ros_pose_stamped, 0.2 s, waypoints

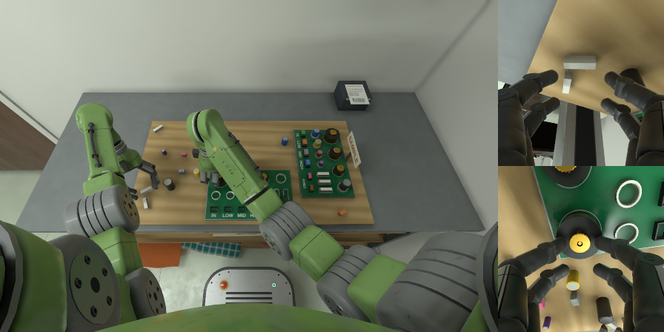R 459 122 61, 1 6 -100, -99 12 0, 30, tips 18 -23 146, 18 23 146, -18 23 146, -18 -23 146. L 407 350 57, -37 -24 -90, 54 -84 0, 52, tips 18 34 146, 18 -34 147, -18 -34 147, -18 34 147. Base. Head 0 60. Camera 100 2 744, 50 0 -87, 0 -100 0
right_pose: {position: {x: 0.4585, y: 0.1224, z: 0.0611}, orientation: {x: -0.662, y: 0.749, z: 0.021, w: 0.024}}
right_gripper: {position: 0.0299}
right_thumb: {thumb_x: 0.0182, thumb_y: -0.0227, thumb_z: 0.1464}
right_index: {index_x: 0.0184, index_y: 0.0232, index_z: 0.1462}
right_middle: {middle_x: -0.0184, middle_y: 0.0226, middle_z: 0.1462}
right_ring: {ring_x: -0.0184, ring_y: -0.0226, ring_z: 0.1464}
left_pose: {position: {x: 0.4073, y: 0.3497, z: 0.0567}, orientation: {x: 0.935, y: 0.274, z: -0.215, w: 0.065}}
left_gripper: {position: 0.0517}
left_thumb: {thumb_x: 0.0182, thumb_y: 0.0338, thumb_z: 0.1463}
left_index: {index_x: 0.0184, index_y: -0.0339, index_z: 0.1465}
left_middle: {middle_x: -0.0184, middle_y: -0.0340, middle_z: 0.1466}
left_ring: {ring_x: -0.0184, ring_y: 0.0337, ring_z: 0.1468}
base: {forward: 0.0000, left: 0.0000, turn_left: 0.000}
head: {pan: 0.001, tilt: 1.049}

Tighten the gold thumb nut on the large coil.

right_pose: {position: {x: 0.4511, y: 0.1212, z: 0.0614}, orientation: {x: -0.819, y: 0.573, z: 0.028, w: 0.020}}
right_gripper: {position: 0.0305}
right_thumb: {thumb_x: 0.0182, thumb_y: -0.0220, thumb_z: 0.1463}
right_middle: {middle_x: -0.0184, middle_y: 0.0224, middle_z: 0.1461}
right_ring: {ring_x: -0.0184, ring_y: -0.0224, ring_z: 0.1464}
left_pose: {position: {x: 0.4072, y: 0.3497, z: 0.0568}, orientation: {x: 0.935, y: 0.274, z: -0.215, w: 0.065}}
left_gripper: {position: 0.0513}
left_thumb: {thumb_x: 0.0182, thumb_y: 0.0340, thumb_z: 0.1463}
left_index: {index_x: 0.0184, index_y: -0.0336, index_z: 0.1465}
left_middle: {middle_x: -0.0184, middle_y: -0.0338, middle_z: 0.1466}
left_ring: {ring_x: -0.0184, ring_y: 0.0342, ring_z: 0.1467}
